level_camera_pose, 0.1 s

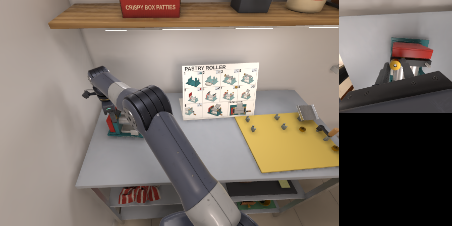R -265 582 536, 0 100 0, -29 0 96, 33. Base. Head -3 46. Camera 718, 0 72 69, 100 0 0
R434646384500600500471500596033 B500500500 E500500

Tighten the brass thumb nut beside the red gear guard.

R434646384500600500433500574033
